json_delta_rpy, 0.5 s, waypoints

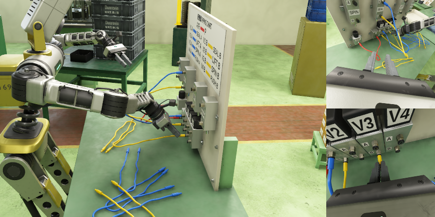R 589 -32 79, 67 1 -74, 2 -100 0, 4. L 375 340 282, 61 -61 -51, -71 -71 -1, 26. Base. Camera 383 -1331 758, 10 91 -39, 99 -9 3

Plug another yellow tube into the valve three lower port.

{"right": {"position": {"x": -7.5, "y": 0.4, "z": -1.2}, "rotation": {"roll": 0.3, "pitch": 0.7, "yaw": -0.6}, "grip": 0.00}, "left": {"position": {"x": 3.1, "y": 0.1, "z": -1.7}, "rotation": {"roll": 0.2, "pitch": 0.6, "yaw": 0.6}}, "base": {"forward": 0.5, "left": 0.0, "turn_left": 0.0}}
